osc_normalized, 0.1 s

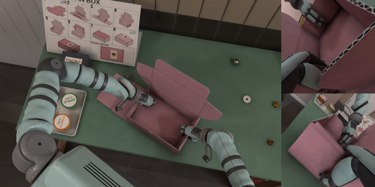R 453 -84 27, 1 11 -99, 3 99 11, 14, tips 13 29 103, 18 55 104, 4 56 104. L 481 137 15, 22 6 -97, -34 94 -2, 0, tips 15 -35 103, 17 -45 104, 5 -44 103. Base. Camera 69 -108 1347, 30 21 -93, 57 -82 0

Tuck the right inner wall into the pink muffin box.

[-0.003, 0.001, -0.020, 0.000, 0.000, 0.000, 0.99, 0.000, 0.009, -0.003, 0.001, -0.007, -0.004, 0.000, -0.006, -0.001, -0.004, 0.000, 0.002, 0.000, 0.000, 0.000, 1.00, 0.000, 0.000, 0.000, 0.000, 0.000, 0.000, 0.000, 0.000, 0.000, 0.000, 0.000, 0.000]
